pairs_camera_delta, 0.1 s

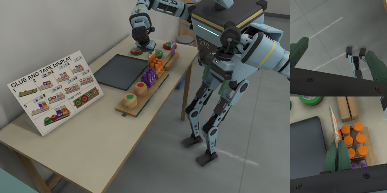R 32 -282 1335, 29 29 91, 88 29 -37, 2. L 291 -54 910, -15 82 55, -35 -57 75, 110. Base. Camera 833, -3 -77 -64

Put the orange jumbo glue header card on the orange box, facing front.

R: position x=-1 y=+4 z=+3 grip=+2 | L: position x=+0 y=+0 z=+0 | base forward=+0 left=+0 turn_left=+0.0
